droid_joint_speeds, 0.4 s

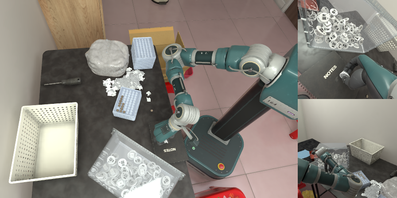R joints 5 61 -15 128 39 -96 70, 395 -294 59, -22 10 -97, 81 -53 -24, 12, tips 16 35 124, 24 62 125, 6 61 125, -10 43 56, -22 42 51. Torso joints 610. Camera 731 -259 949, -45 -21 -87, -56 82 10

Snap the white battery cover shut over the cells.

[0.28, -0.42, -0.55, 0.13, -1.02, -0.36, 0.38, 1.00, 0.000, 0.000, 0.000, 0.000, 0.000, 0.000, 0.000, 0.000, 0.000, 0.000, 0.000, 0.000, 0.000, 0.000, 0.000, 0.000]
